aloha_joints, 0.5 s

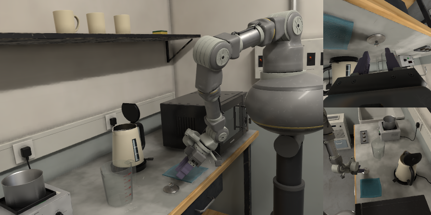R joints -68 96 -17 109 11 -61 31, 353 288 72, 57 41 -71, -59 81 0, 44. Torso joints 524. Camera -202 1147 557, 57 -79 -20, -82 -57 -8
[-1.183, 1.668, -0.298, 1.899, 0.186, -1.072, 0.539, 0.47, 0.524]

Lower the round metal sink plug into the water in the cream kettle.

[-1.152, 1.724, -0.304, 1.750, 0.184, -0.987, 0.521, 0.47, 0.524]
